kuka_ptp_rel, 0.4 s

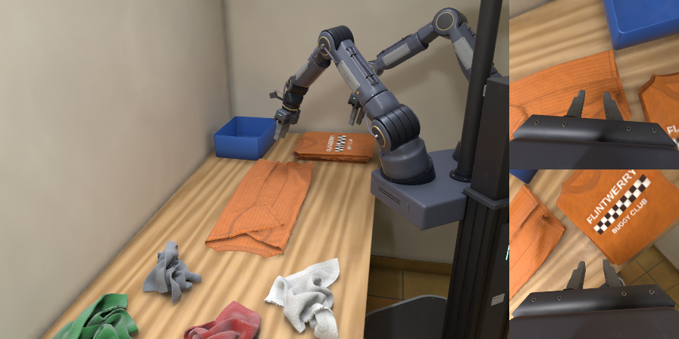R joints -26 51 -1 83 -16 41 21, 539 40 191, 16 21 -96, 26 -95 -16, 33. L joints -3 48 -19 78 -30 41 43, 605 349 161, 21 27 -94, 54 -83 -13, 34. Torso joints 571. Base. Camera -1003 1009 809, 86 -29 -41, -34 -94 -5

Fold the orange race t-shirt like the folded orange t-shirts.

R: PTP_REL {A1 -1.63, A2 8.99, A3 2.70, A4 -6.76, A5 -4.03, A6 -6.91, A7 -7.36}
L: PTP_REL {A1 0.16, A2 7.44, A3 -3.69, A4 -6.81, A5 0.45, A6 -3.78, A7 8.55}
